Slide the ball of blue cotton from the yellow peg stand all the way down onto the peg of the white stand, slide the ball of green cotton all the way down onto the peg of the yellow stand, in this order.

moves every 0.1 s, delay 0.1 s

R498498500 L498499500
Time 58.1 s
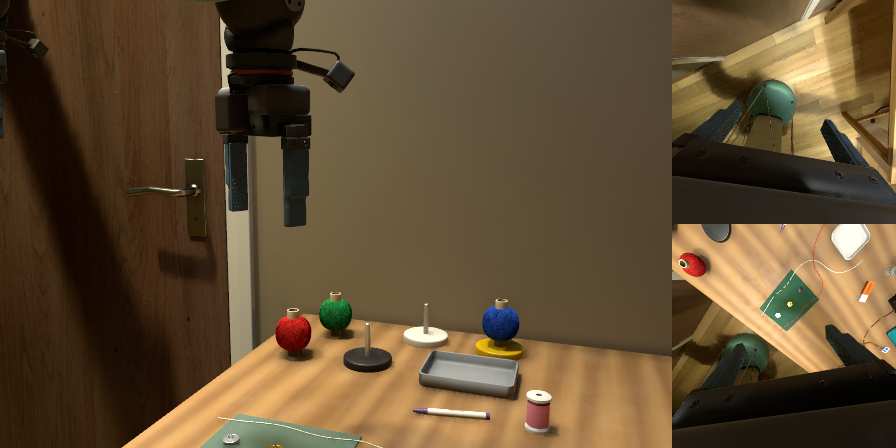C510 R482525409500600500557500418110e407438311 L363507502500600500557500418110e299368572

hold
R500498498
R501498497501501499500
R503498495
R505499493501501498500
R507500491501502498500
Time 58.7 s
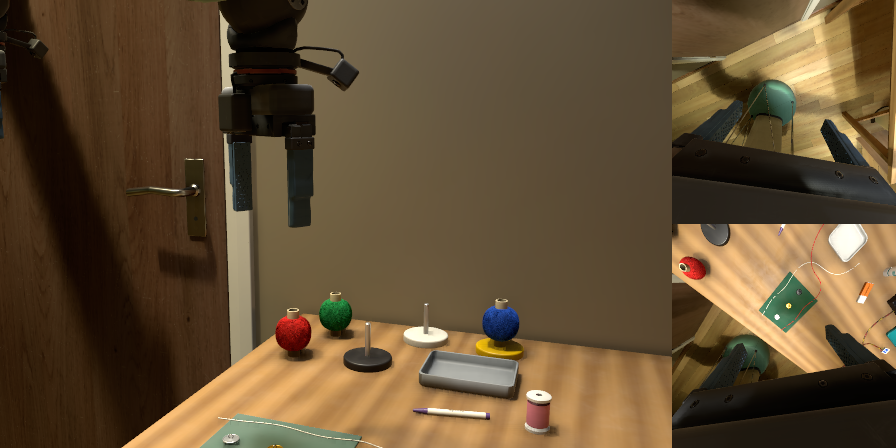C510 R484525407501600501556500417110e407440310 L363507502500600500557500418110e299368572

R508500489502502498500
R511499488503502498500
R512501486503503497500
R514503485503503497500
R514504484503503497500
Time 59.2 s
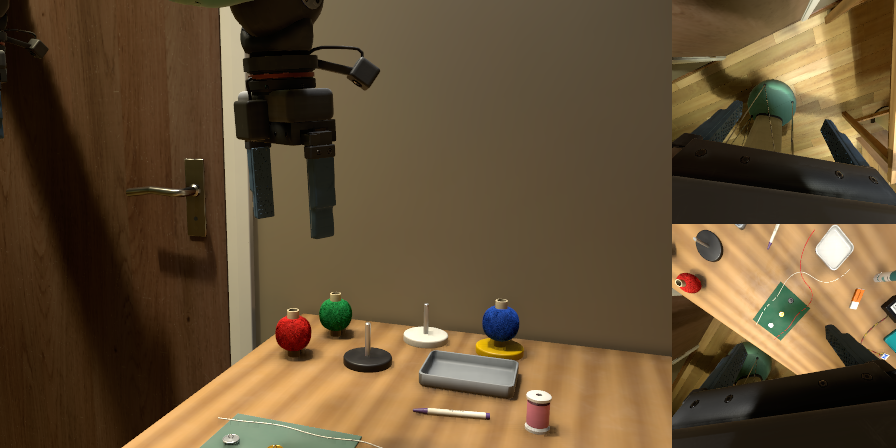C510 R490526401505600506553502415110e404447305 L363507502500600500557500418110e299368572

R515505483503503497500
R516506483504504497500
R516508482504504497500
R516511483504503496500e498525495
R516513485504503496500e500529497
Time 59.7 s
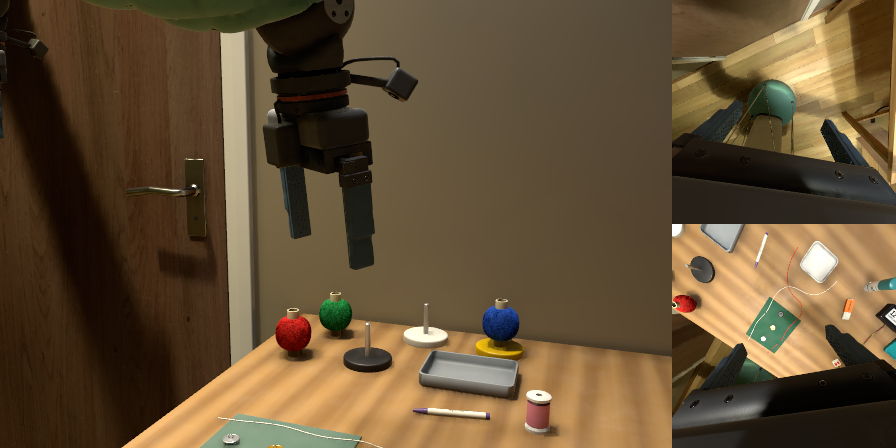C510 R500531393510599512548506412110e402460301 L363507502500600500557500418110e299368572

R517515486504504497500e501536498
R516517487504504497500e501544499 Le508502498
R516520489504503497500e501551500 Le507503499
R516520491504503497500
R518520495503503497500
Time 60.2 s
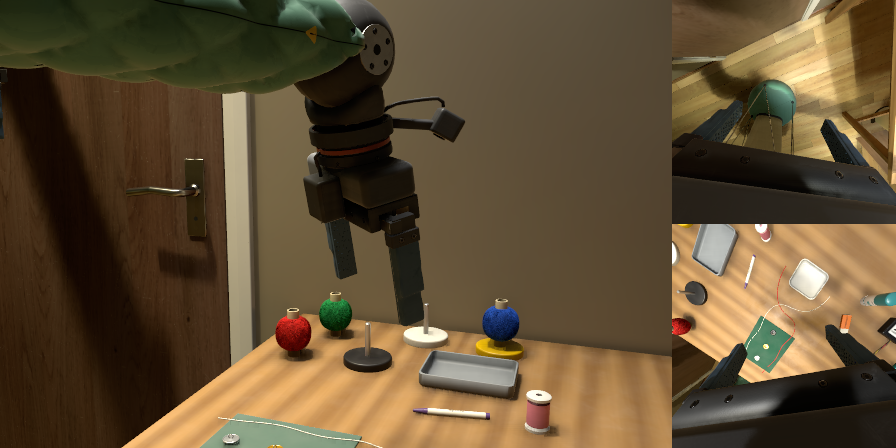C510 R511540387516597518543510410110e402475300 L364507501500600500557500418110e299368571

R517525500503502498500 L498499501
R519524505503502497500e508559517
R519522508503502498500e510548520
R519521511503502498500e513545524
R519520514e514543527
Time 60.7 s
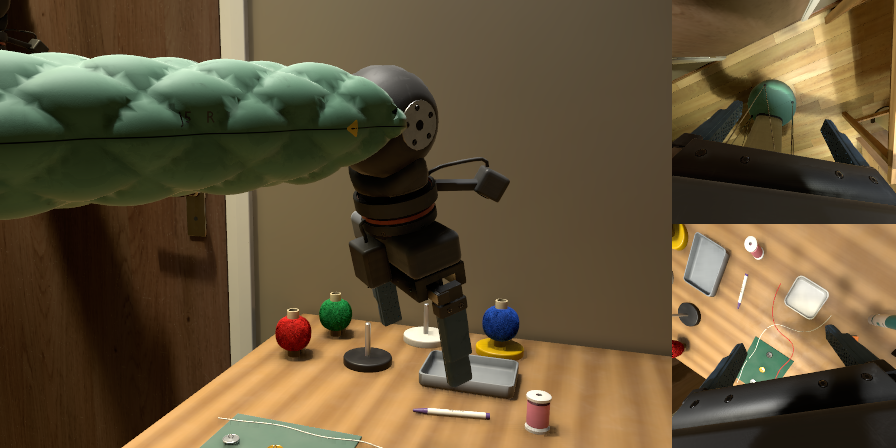C510 R522554388520595523539514409110e404499304 L364507502500600500557500418110e299368572

R519520517501501499500e516540530
R519519521502500499500e517536532
R518518524e517533534
R518516528e519531538
R517514531500499499500e520527539
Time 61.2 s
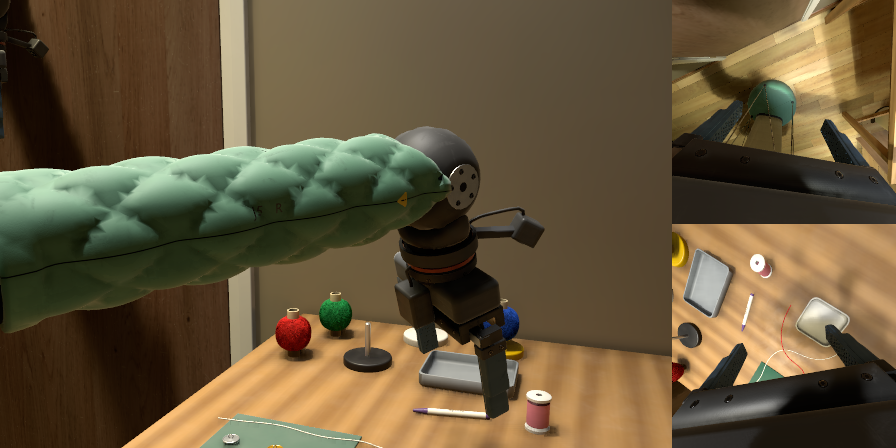C510 R533565399521594526539516409110e411516317 L363507502500600500557500418110e299368571

R516511534500498498500e520523540
R516509536500498498500e520520541
R516507538500498498500e521517543
R515505540499498499500e521515545
R513501540499498498500e520511544
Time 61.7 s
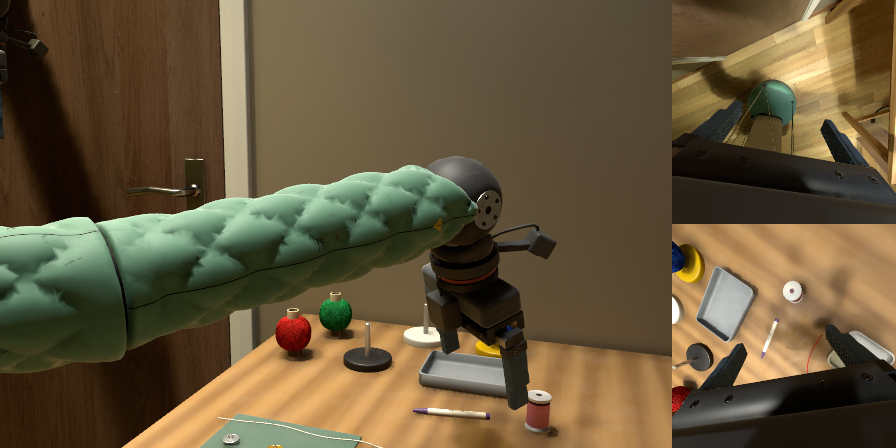C510 R543572418522594527543515411110e421526336 L363507502500600500557500418110e299368571

R512499541498497498500e519508544
R512497540498497498500e519505544
R511495542498497498500e518503545
R510492539498497498500e516500542
R508490538498497498500e515499541
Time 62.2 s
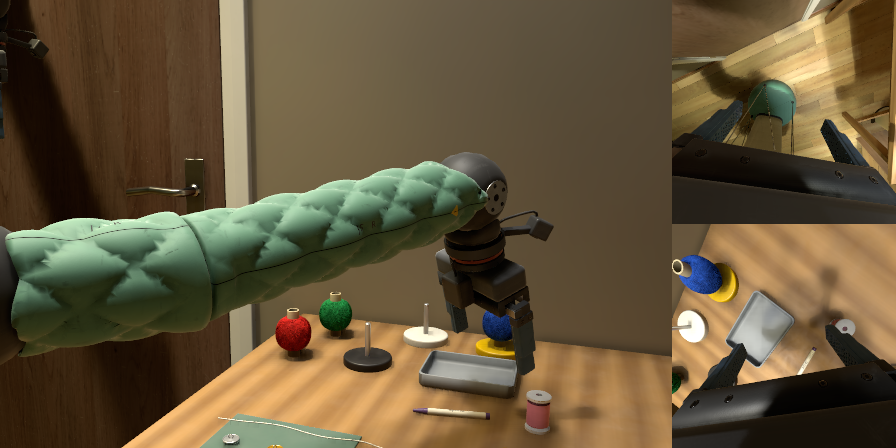C510 R551571439523594525548511413110e431528355 L364507502500600500557500418110e299368571

R508489537498497497500e515498540
R507488535498497497500e513496538
R506488532498497498500e512495537
R505487529498497498500e511494536
R504488527498498498500e510493533
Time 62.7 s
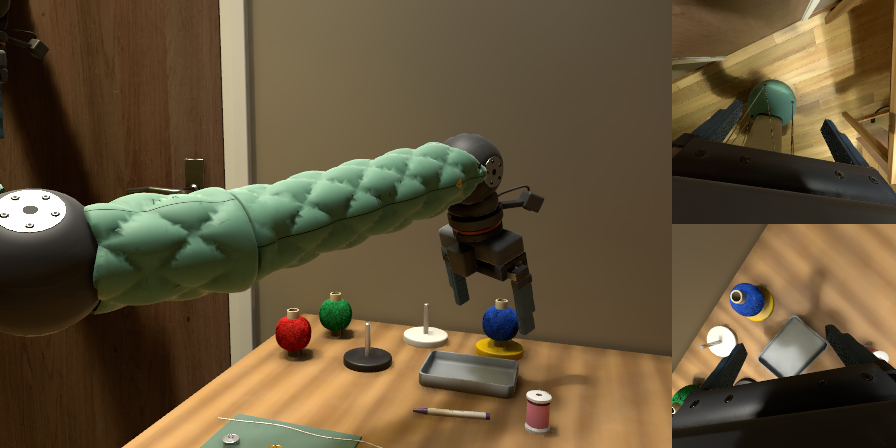C510 R556567458525594522553506415110e438526371 L363507502500600500557500418110e299368571

R504486525498498498500
R503488521498498498500
R502489518499498498500
R501490515499499498500
R500492512
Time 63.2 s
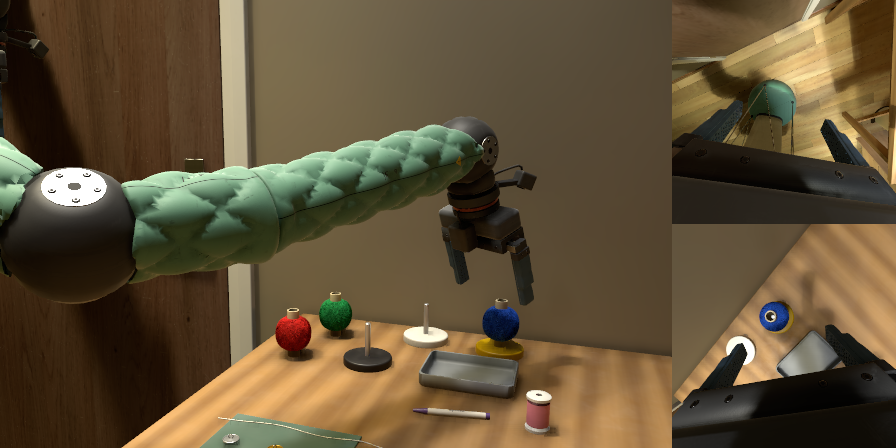C510 R558562469527594521556502417110e441523382 L363507502500600500557500418110e299368571

R500493509499499499500
R500494507
hold
hold
hold
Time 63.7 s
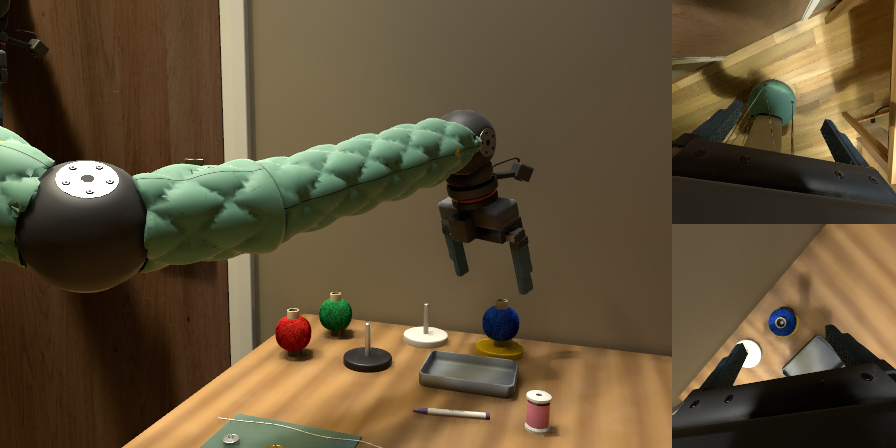C510 R559560473528594520557500418110e443521386 L363507502500600500557500418110e299368571

hold
hold
R497496500
hold
R497496500
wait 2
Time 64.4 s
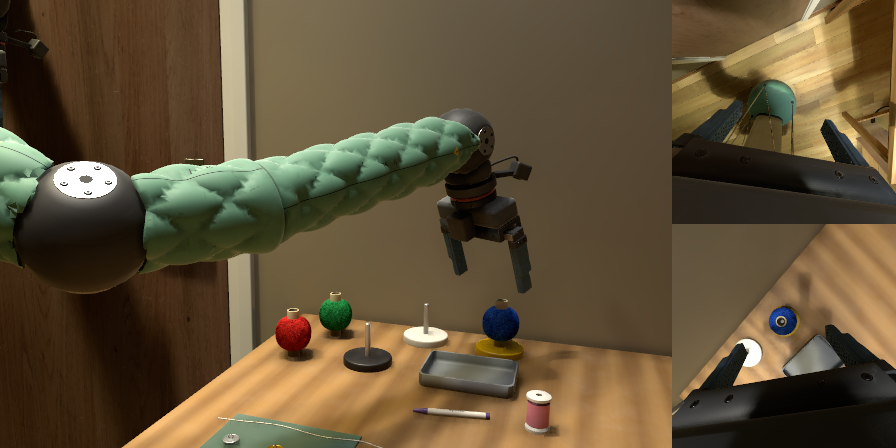C510 R558559473528594520557500418110e442521386 L363507502500600500557500418110e299368571

hold
R501506503500500499474
R503515505
R505525507
R508529507
R508530508
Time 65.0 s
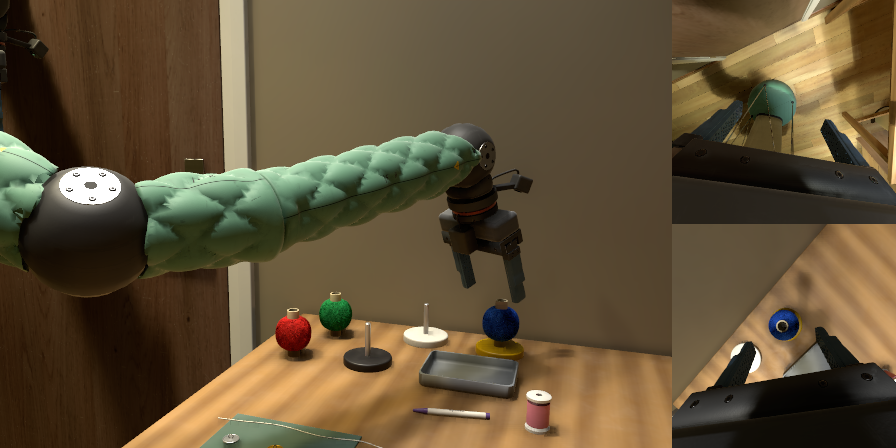C510 R560566475528594520557500418084e442523389 L363507502500600500557500418110e299368571

R507527507
R505520504
R503515503500501499475
R501509502
R500505502
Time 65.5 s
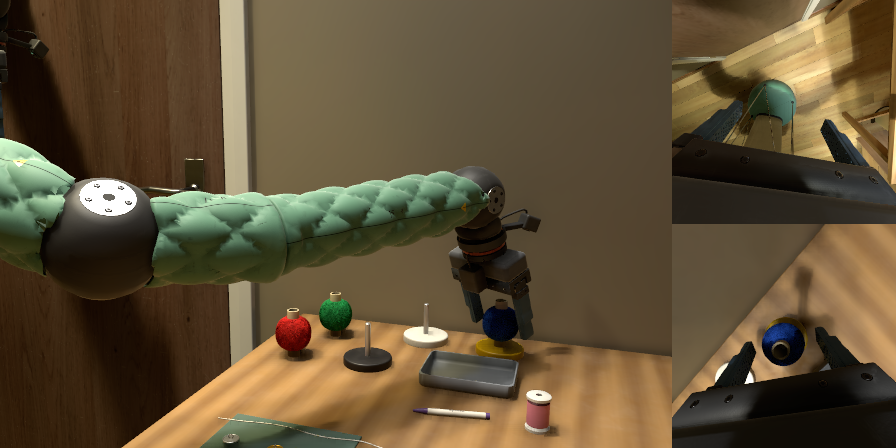C510 R565580477528594519557500418078e442527397 L363507502500600500557500418110e299368571

hold
hold
hold
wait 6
R499498500500500500497
hold
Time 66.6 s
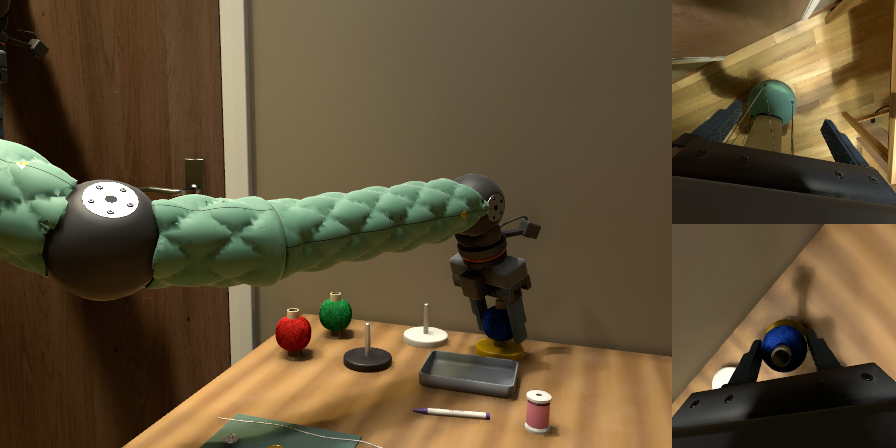C510 R565582478529594519557500418059e442527399 L363507502500600500557500418110e299368571

hold
hold
R498498499500500500497
R498497499e503494512
R499489500500500500497
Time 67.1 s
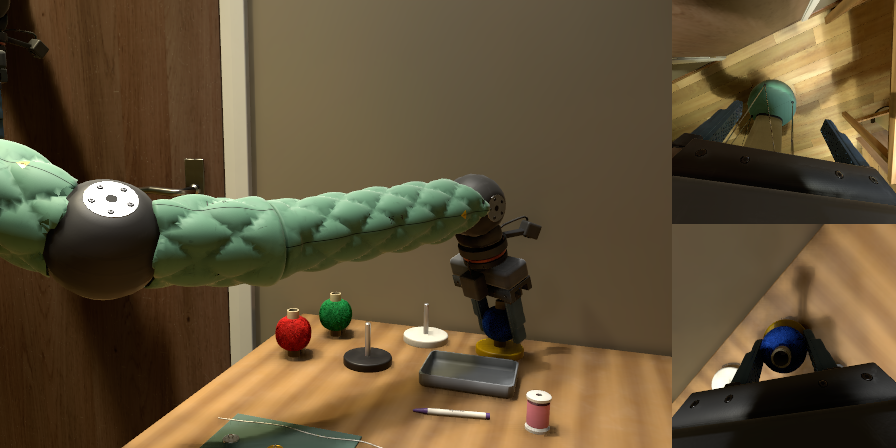C510 R565582478528594519557500418053e442526399 L363507502500600500557500418110e299368571

R499480500
R498471500500500499497
R498466500500500499497
R496463501500500500497
R493463503500500500497
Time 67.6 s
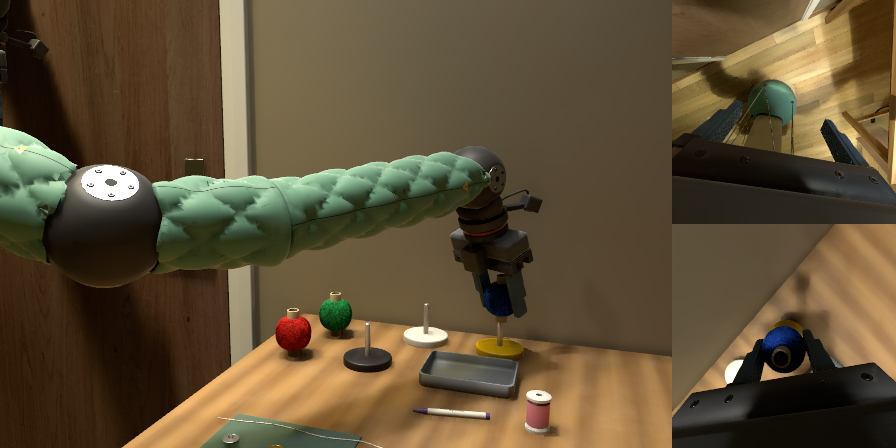C510 R565570478529594519557499418051e443523396 L363507502500600500557500418110e299368571

R483470508500500500497
R472478513500500500497
R463488518500500501497
R458495520500500501497e496509495
R459500520500499501497
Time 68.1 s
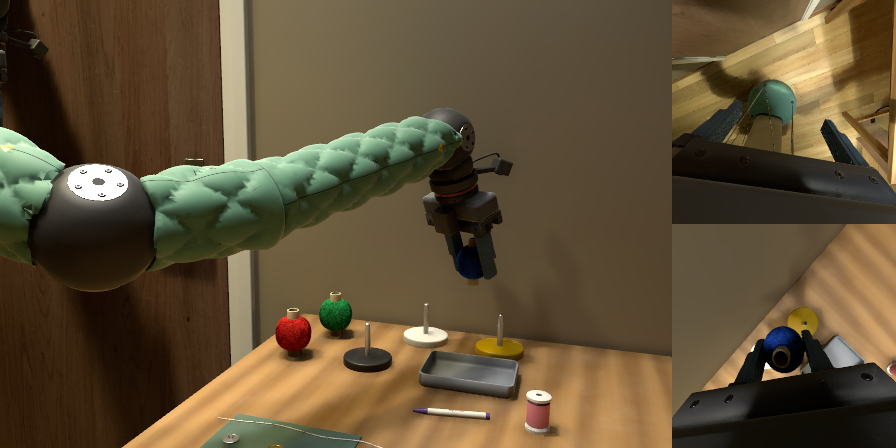C510 R553559484529594519557500418048e443522391 L363507502500600500557500418110e299368571

R464501516500499500497
R474504512500500500497
R483506507500500501497
R491504504500500501497
R495503502500500500497
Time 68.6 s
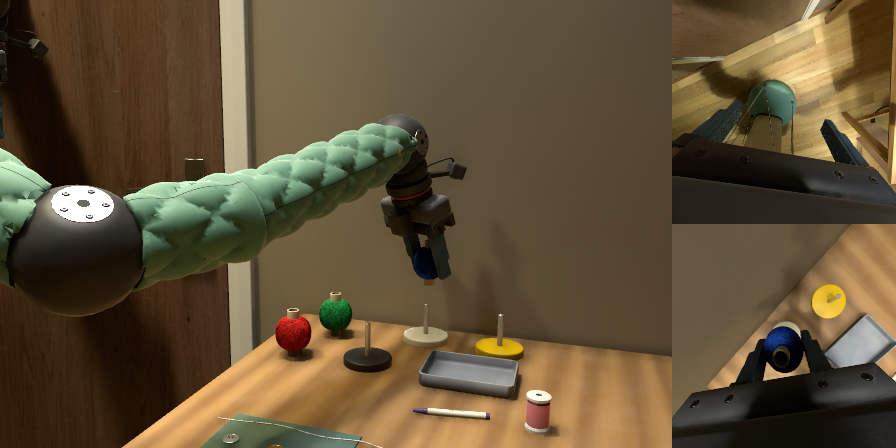C510 R539561491528594519557500418045e440527386 L363507502500600500557500418110e299368571

R497501501500500500497
R498500500500500500497
R499498500500500500497
R499498500500500500497
R499497500500500500497
R498498500500500500497
R498498500500500500497
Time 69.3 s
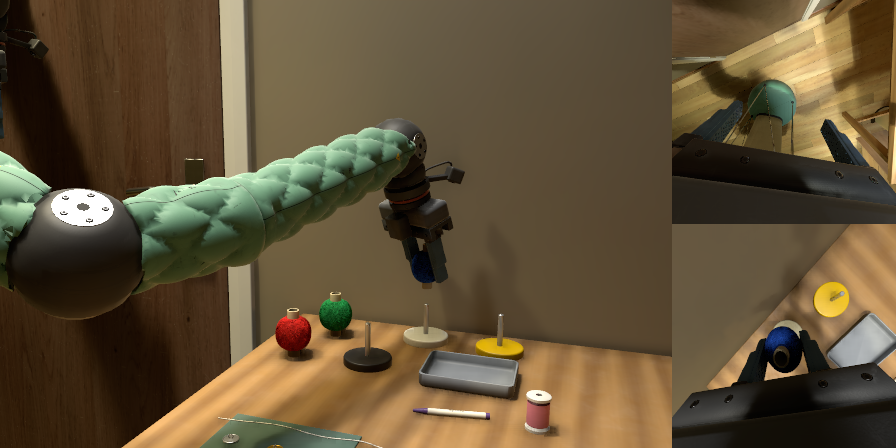C510 R539562491528594519557500418042e440528387 L363507502500600500557500418110e299368571

R499498500500500500497
R499501500500500499497
R499508500500500499497
R499513500500500500497
R499513501501500500497
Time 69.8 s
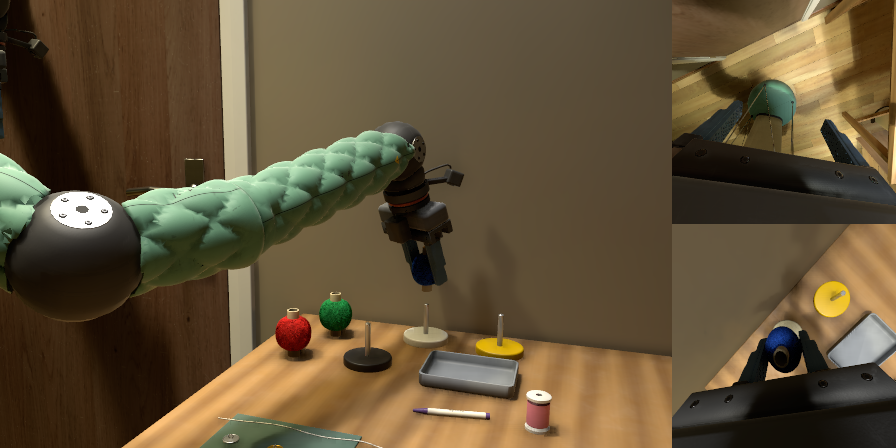C510 R539564491529594519557499418041e440529386 L363507502500600500557500418110e299368571

R498511501501500500497
R498512500500500500497
R498515500500500500497
R498519500500500499497
R498520500500500499497
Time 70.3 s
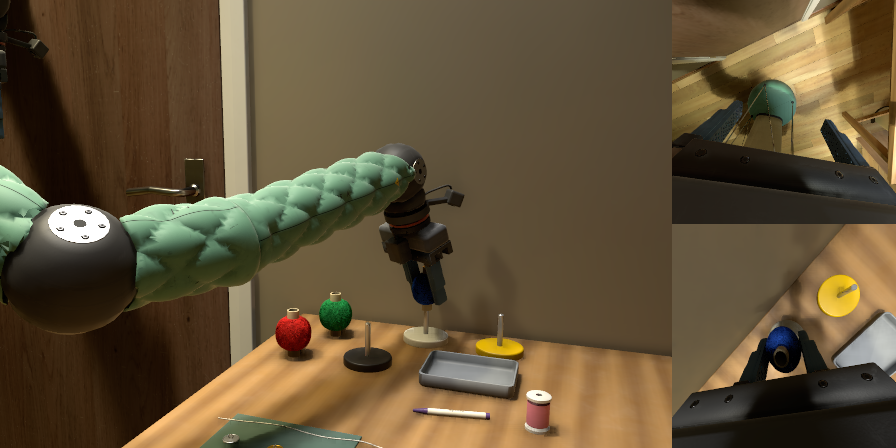C510 R539573491528594520557500418039e438532387 L363507502500600500557500418110e299368571

R499516500500500500497
R499511500500500500497
R499507500500500500497
R498503500500500500497
R499500500500500500497
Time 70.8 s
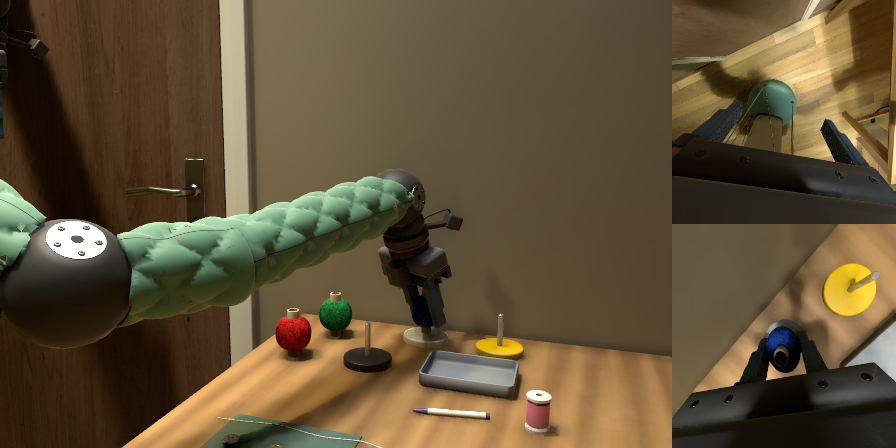C510 R539581492528594520557500418039e437535388 L363507502500600500557500418110e299368571

R499498500500500500497
R499498500500500500497
R499498500500500499497
R499498500500500499497
R499498500500500500497
R499498500500500500540
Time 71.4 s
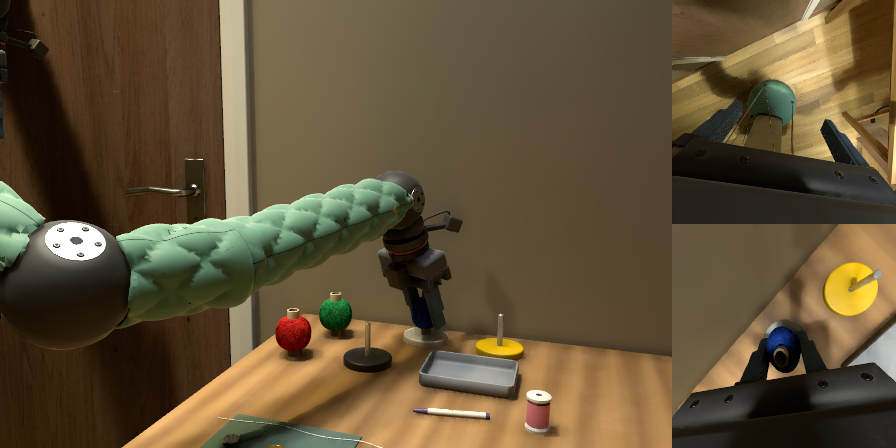C510 R539582492529594520557500418038e437535388 L363507502500600500557500418110e299368571

R499498500500500500540
R498498500500500500540
R498498500500500500540
hold
hold
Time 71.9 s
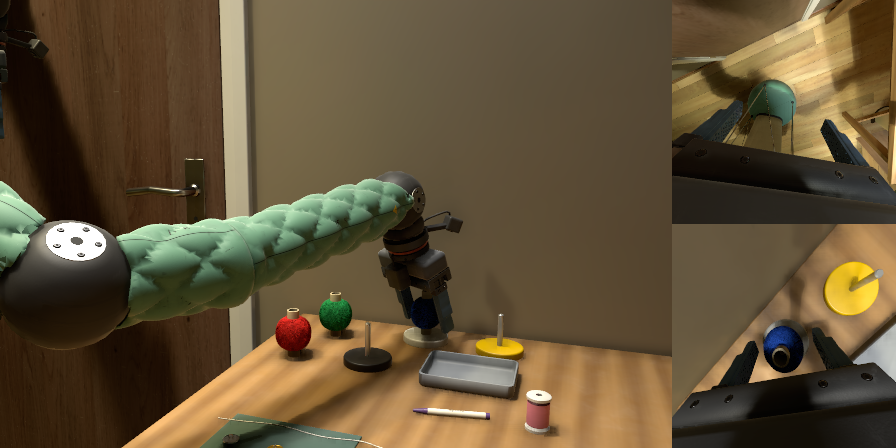C510 R539582492528594520557500418078e437535388 L364507502500600500557500418110e299368571

R499498500
hold
R498493500
R497484499e503494503
R496472497e505490500
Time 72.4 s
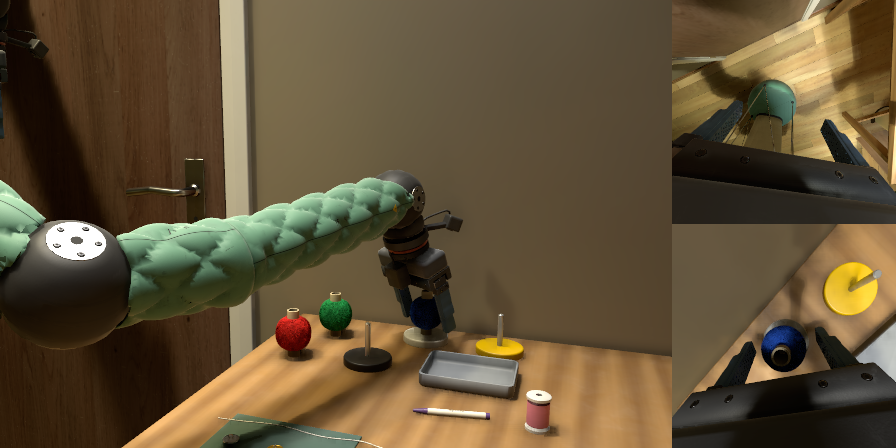C510 R539581491528594520557500418083e437535388 L363507502500600500557500418110e299368571

R494462496e505488498
R485458497
R475458498
R463469501
R454484503
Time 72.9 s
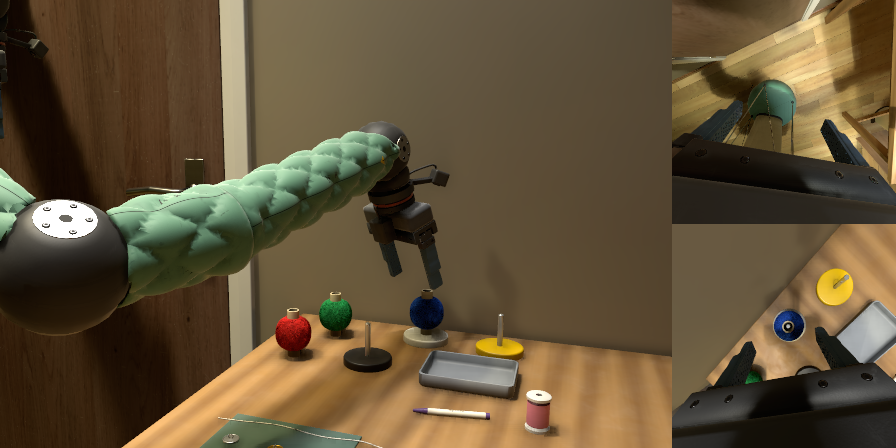C510 R531562490529594520557500418083e438530381 L363507502500600500557500418110e299368571

R448494505
R446499506
R447501506
R452505506
R463508506e495508497
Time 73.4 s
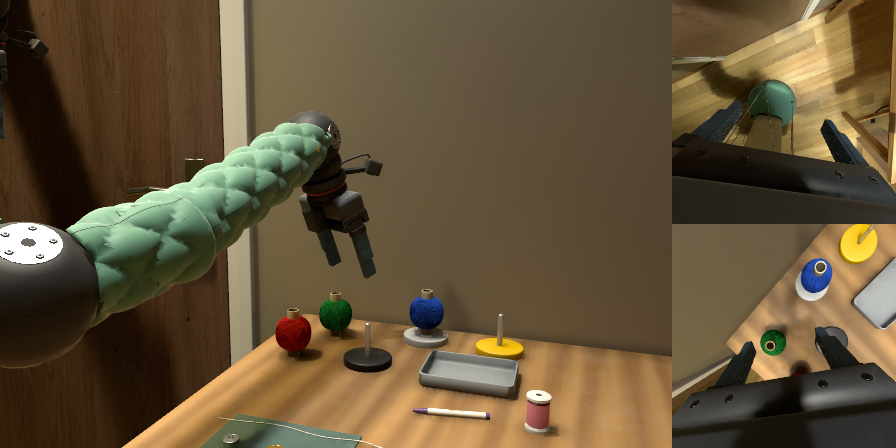C510 R505560493529594520557500418083e434533372 L363507502500600500557500418110e299368571

R476512504
R488511502
R495509502
R498504501
hold
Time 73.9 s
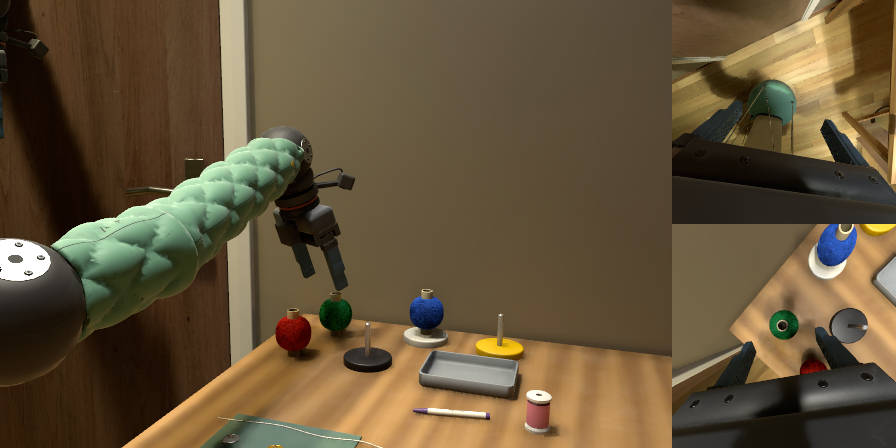C510 R497566495528594520557500418083e432536370 L364507502500600500557500418110e299368571

hold
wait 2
R499499501
R499499502
hold
hold
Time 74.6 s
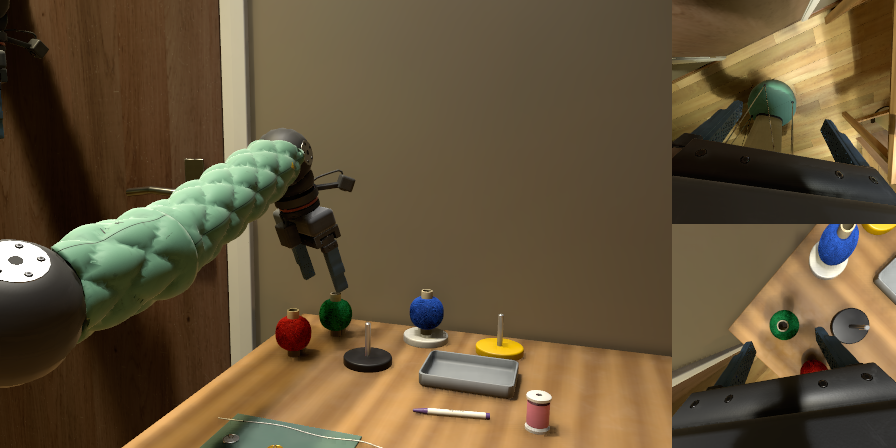C510 R497566495528594520557500418083e432536370 L363507502500600500557500418110e299368571

hold
R501505502
R503514503
R505523505
R506526506
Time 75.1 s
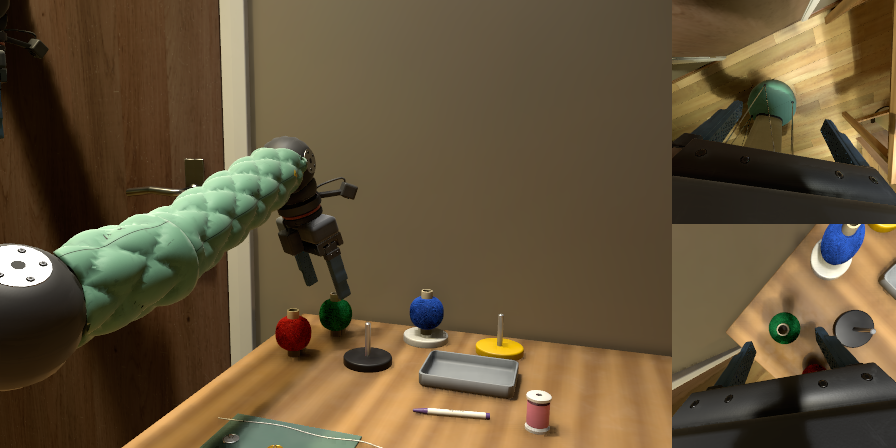C510 R498570496528594520557500418083e432537371 L363507502500600500557500418110e299368571

R506526506
R506524505
R504518504
R503511503500500499476
R502507502
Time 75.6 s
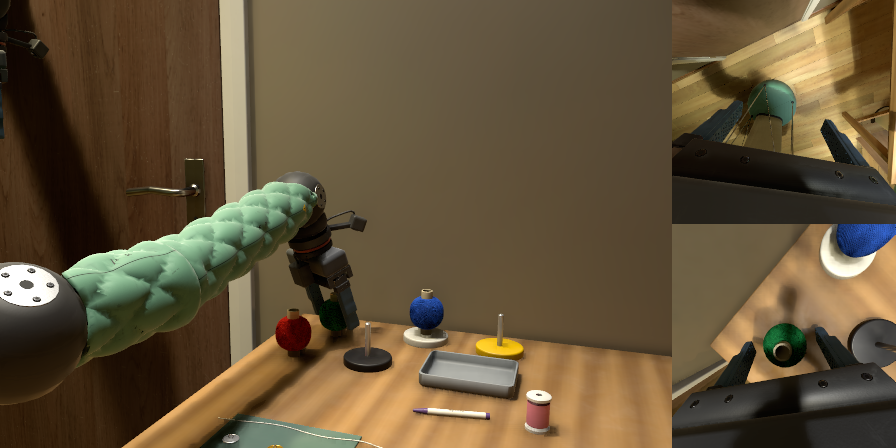C510 R502584499528594520557500418083e430543375 L363507502500600500557500418110e299368571

R501504502
hold
hold
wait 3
R499499500500500500497
hold
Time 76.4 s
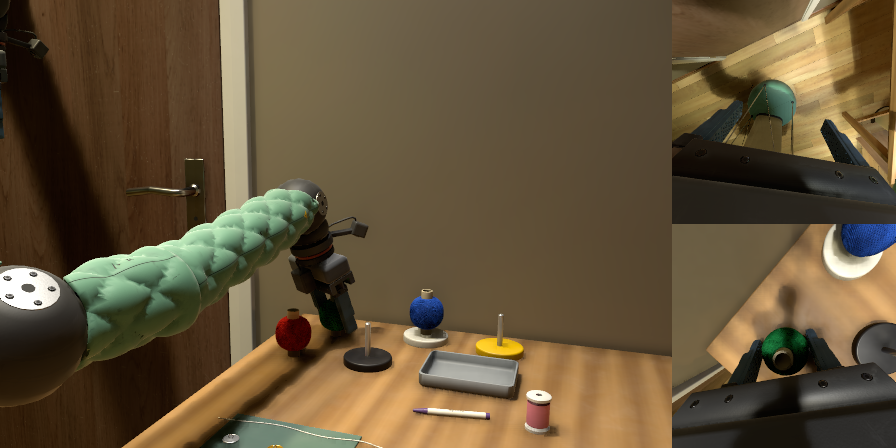C510 R502585499529594520557500418059e430543376 L363507502500600500557500418110e299368571

R499499500500500500497
hold
R499498500500500500497
R499496500
R499488500500500500497
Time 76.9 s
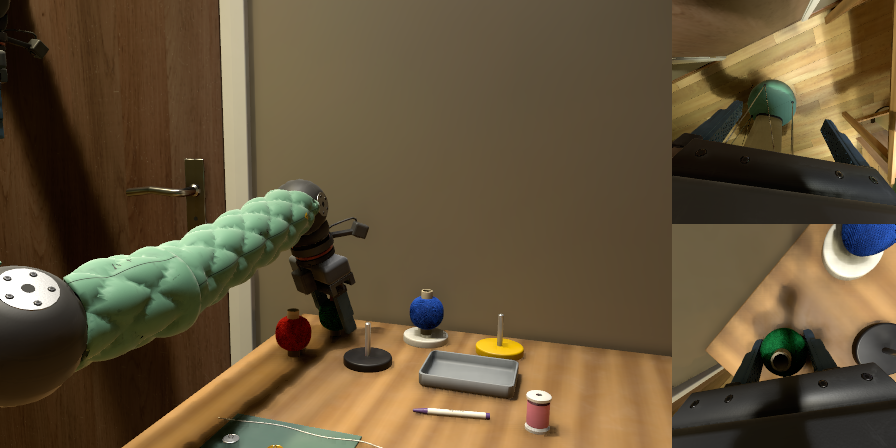C510 R503585499528594520557500418053e430543376 L363507502500600500557500418110e299368571

R499477500500500499497
R499464501500500499497e508488505
R499456500500500500497e510485506
R505451498500500500497e511483507
R514456496500500500497e511484509
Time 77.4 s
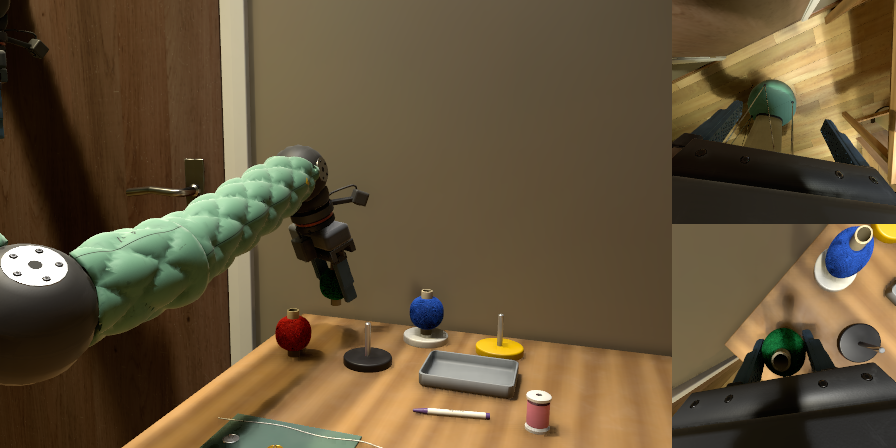C510 R503570499529594520557500418050e433538375 L363507502500600500557500418110e299368571

R530470491500500500497e510485511
R544485486499500501497
R552494483500500500497
R551498484500500500497
R551498484500500500497
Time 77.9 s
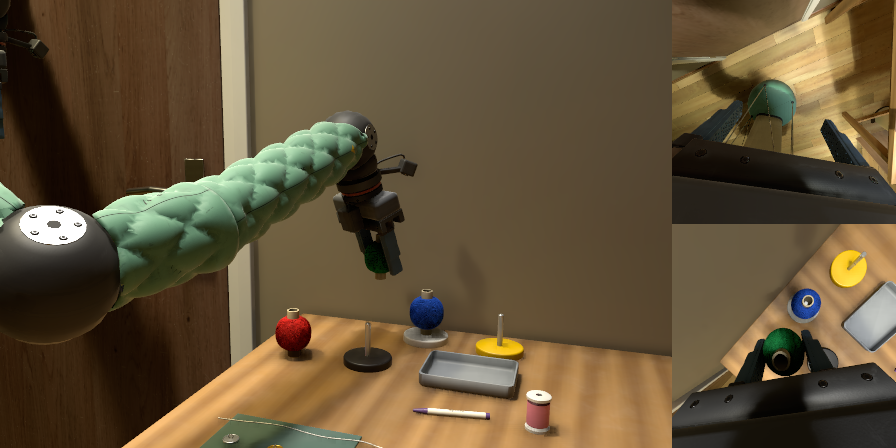C510 R524560492528594520557500418047e437531378 L364508502500600500557500418110e299368571

R551497484500500499497
R551497483500500499497
R551498483500500499497
R549499485500500499497
R544500486500501499497
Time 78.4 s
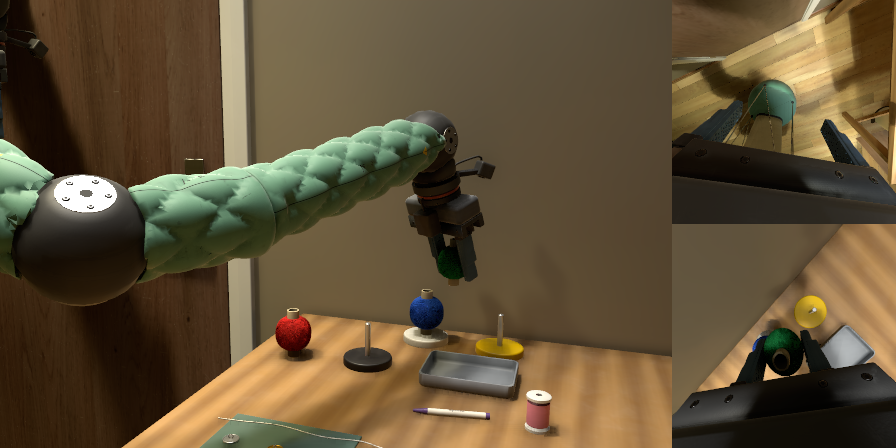C510 R551560483527594520558500418045e441525387 L363507502500600500557500418110e299368571

R533502489500501499497
R522504492499500499497
R511504496499500499497
R503503499500500499497
R500501499500500499497
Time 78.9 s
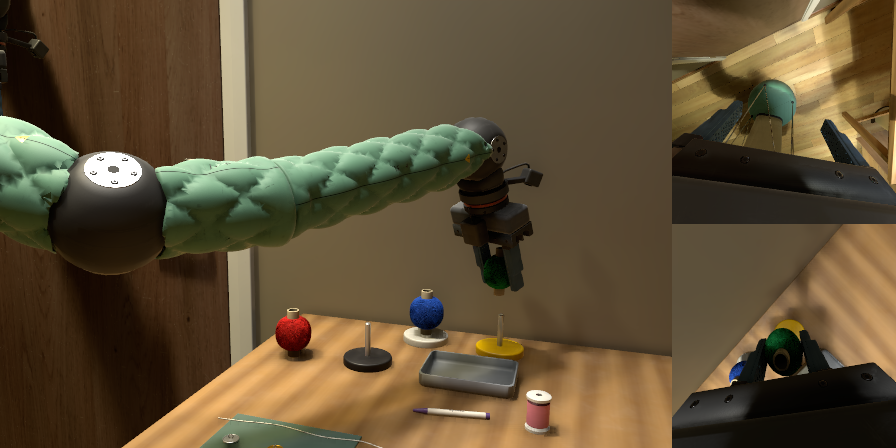C510 R565563479528594519557500418043e444520396 L363507502500600500557500418110e299368571

R499499499500500499497
R499499500500500500497
R498499500500501500497
R498498501500501500497
R498497500500500500497
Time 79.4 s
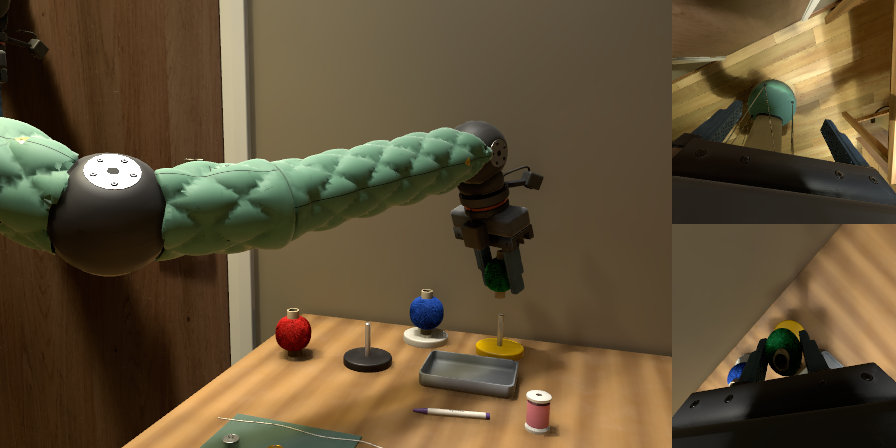C510 R565563479528594519557500418041e444520397 L363507502500600500557500418110e299368571

R498497500500499500497
R499497499500500499497
R499498500500500499497
R498498500500500500497
R498499500500500500497
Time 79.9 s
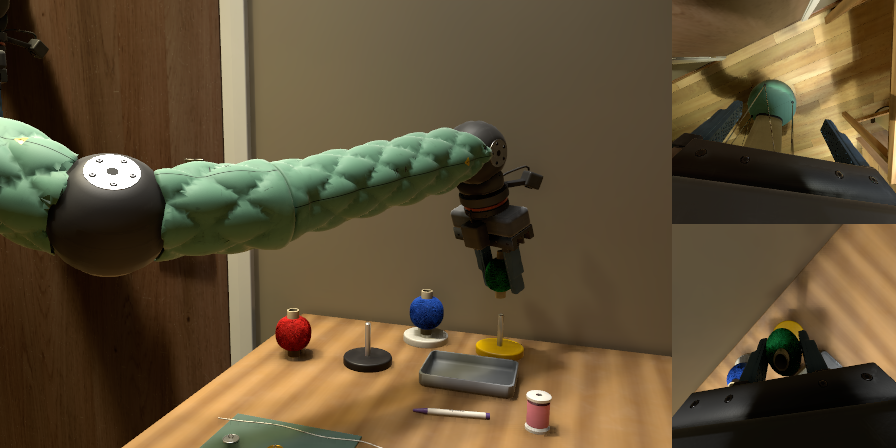C510 R565563479529594519557499418040e444520396 L363507502500600500557500418110e299368571

R500505499500500500497
R501511499500500500497e502499516
R501513499500500500497
R500511499500500500497
R499511500500500500497
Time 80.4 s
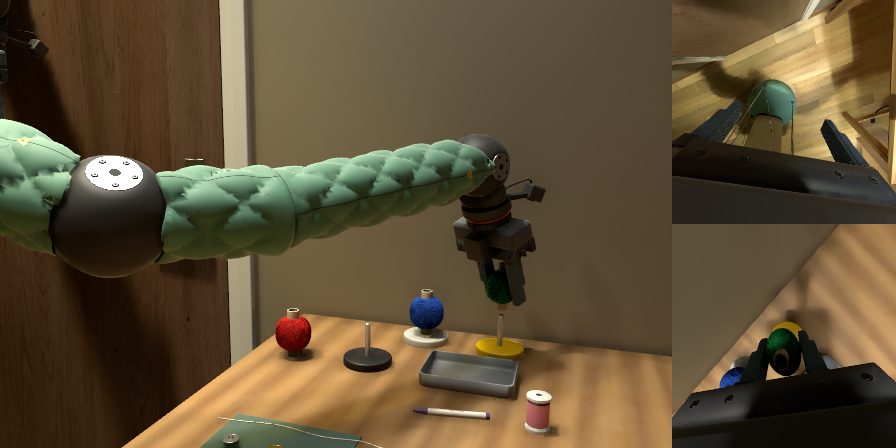C510 R566569478528594519557500418039e444521397 L363507502500600500557500418110e299368571

R498512500500500500497
R498517500
R498520500500500500497
R498519500500500499497
R498513500500500499497
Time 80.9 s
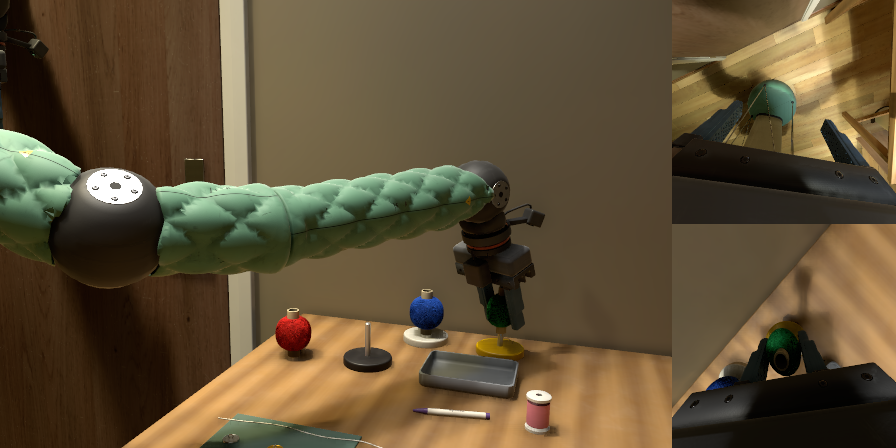C510 R566578478528594519557500418039e443524399 L363507502500600500557500418110e299368571

R498508500500500500497
R498505500500500500497
R498502500500500500497
hold
hold
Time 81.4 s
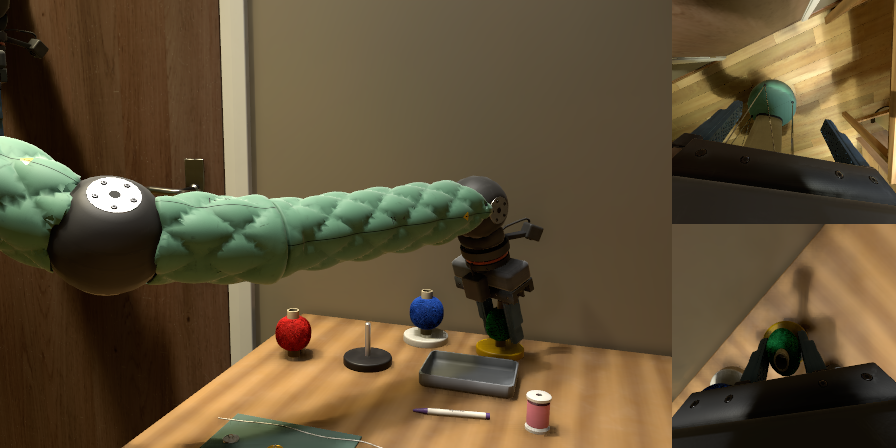C510 R566582478528594519557500418038e442526400 L363507502500600500557500418110e299368571

R499499500500500500540
R499499500500500500540
R499498500500500500538
hold
hold
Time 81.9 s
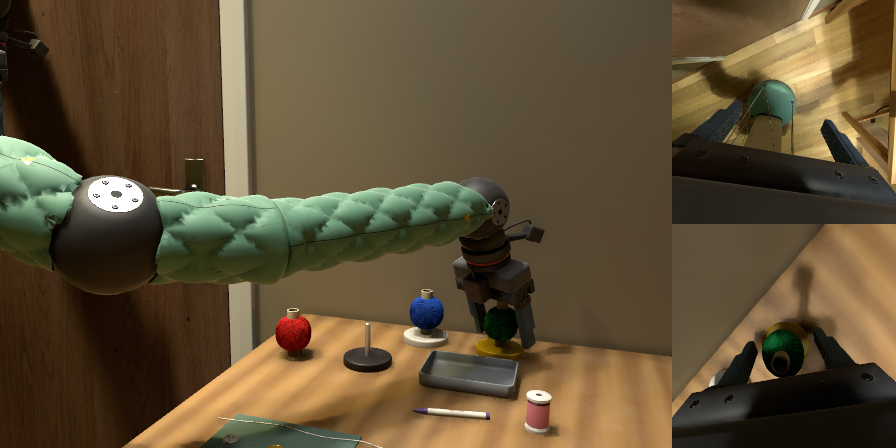C510 R566583478528594519557500418078e442526401 L364508502500600500557500418110e299368571

hold
hold
hold
R498496500
R496488499
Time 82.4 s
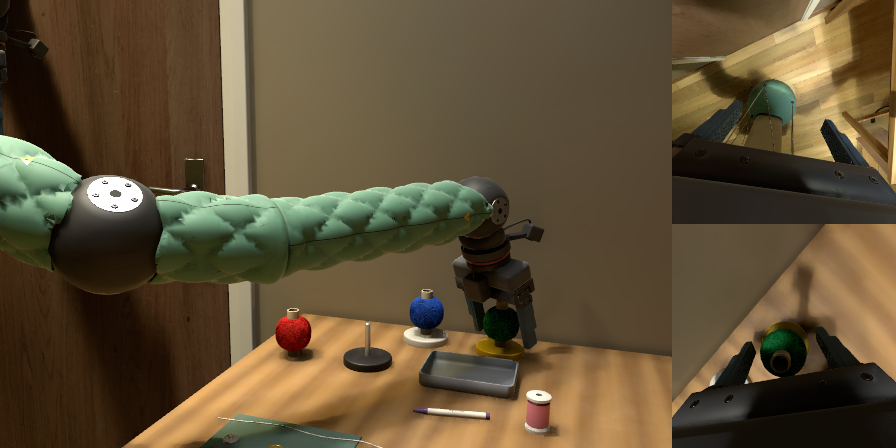C510 R566583478528594519557500418084e442526401 L363507502500600500557500418110e299368571

R495478498
R494465496
R492456496e505486495
R489449494e505484490
R486449490
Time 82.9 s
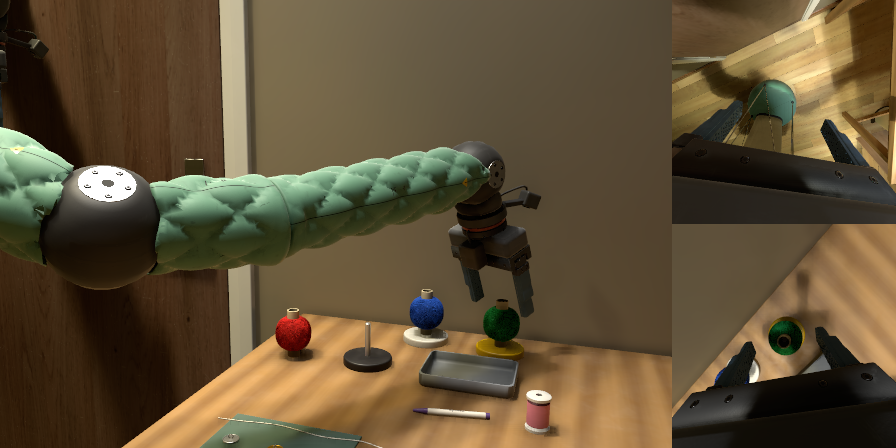C510 R563568477528594519557500418084e443523395 L363507502500600500557500418110e299368571

R480454487
R477463485
R479474485
R483484488
R488491493
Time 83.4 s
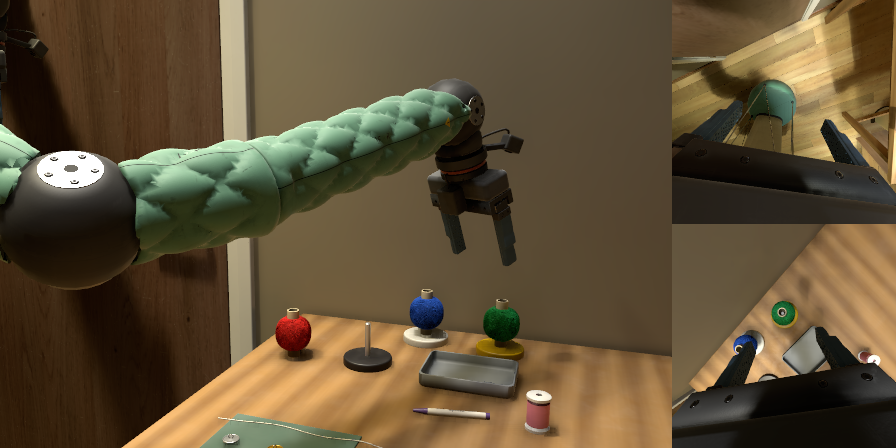C510 R554549470528594519557500418084e442519380 L363507502500600500557500418110e299368571

R493494496
R495496499
R497497499
hold
hold
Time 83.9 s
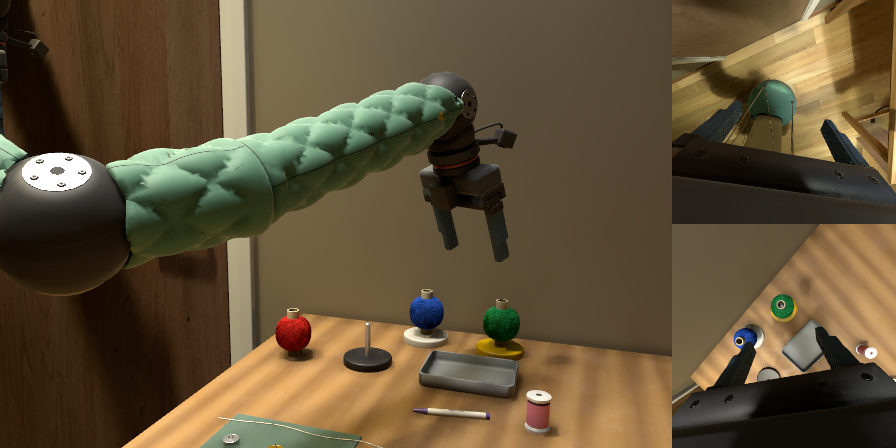C510 R551548468528594519557500418084e441519376 L364507502500600500557500418110e299368571

hold
hold
hold
hold
hold
